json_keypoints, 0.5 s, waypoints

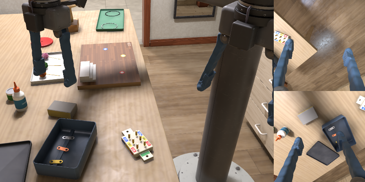R 646 -148 978, 8 4 -100, -25 97 1, 84. L 496 234 1026, 0 0 -100, 0 100 0, 124. Camera 907 399 1327, -57 -59 -57, -71 70 0
{"right": {"points": [636.5, -152.8, 1097.5, 659.1, -198.8, 977.2, 633.3, -98.1, 978.8]}, "left": {"points": [495.5, 233.6, 1145.8, 495.5, 305.5, 1025.8, 495.6, 161.5, 1025.9]}}

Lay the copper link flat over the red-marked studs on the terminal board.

{"right": {"points": [688.1, -73.3, 1013.6, 715.6, -74.1, 895.9, 702.4, -48.9, 896.1]}, "left": {"points": [496.6, 263.3, 1145.8, 496.7, 335.2, 1025.8, 496.8, 191.2, 1025.8]}}
